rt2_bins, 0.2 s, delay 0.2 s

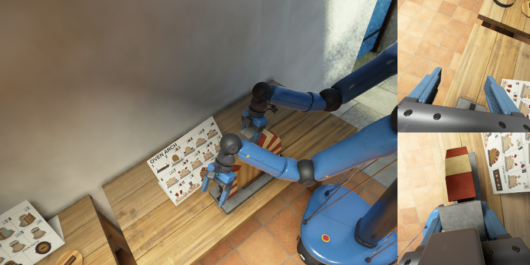R 552 243 361, 12 28 -95, 91 -41 0, 59. L 562 547 351, 12 55 -83, 98 -21 0, 78. Base. Camera 266 864 1194, 45 -50 -74, -84 -52 -16

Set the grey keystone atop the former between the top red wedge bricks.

0 127 128 120 128 128 128 140 128 128 128 128 128 128 43 128 128 128
